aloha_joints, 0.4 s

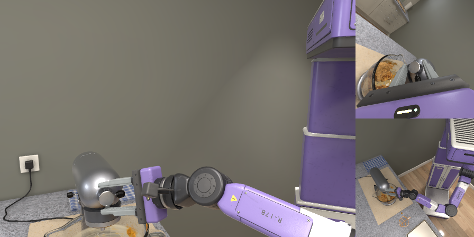R joints 14 65 83 96 145 27 71, 560 -707 337, -5 -96 -26, -23 -24 94, 48. Torso joints 615. Camera 1066 -340 629, -92 -35 -17, -35 94 0
[0.250, 1.141, 1.454, 1.677, 2.527, 0.477, 1.236, 0.44, 0.615]

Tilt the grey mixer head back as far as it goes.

[0.427, 1.345, 1.390, 1.631, 2.436, 0.680, 1.205, 0.34, 0.615]
